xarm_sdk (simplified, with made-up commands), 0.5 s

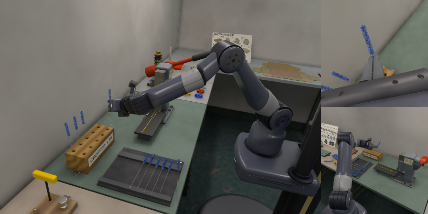R 731 157 192, 77 -47 -44, -60 -77 -21, 1. Base. Camera 330 963 660, 20 -87 -46, -96 -26 6
arm.set_servo_cartesian([730.6, 156.7, 192.0, -154.2, -61.0, -60.6])
arm.set_gripper_position(5)
base.move(0.0, 0.0, 0.0)

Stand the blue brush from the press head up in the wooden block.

arm.set_servo_cartesian([766.7, 208.9, 209.1, -153.8, -78.6, -49.6])
arm.set_gripper_position(0)
base.move(0.0, 0.1, 0.0)
